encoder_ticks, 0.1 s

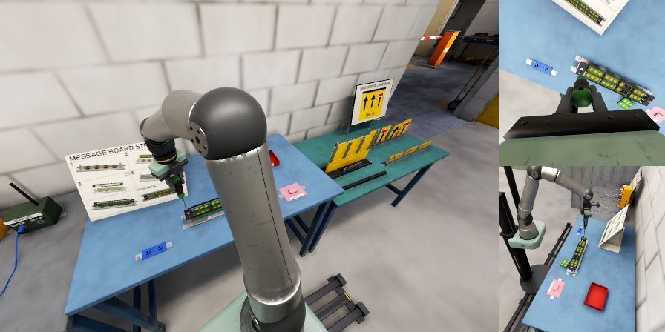R joints 3 17 12 102 -4 61 170, 519 50 236, 1 0 -100, 34 -94 1, 31. Torso joints 554. Base. Camera 1 100 714, 61 -44 -66, -59 -81 0
2087,2240,2179,3206,2000,2746,3978,31,554,0,0,2048

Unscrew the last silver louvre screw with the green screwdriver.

2087,2240,2179,3206,2000,2747,3978,22,554,0,0,2048
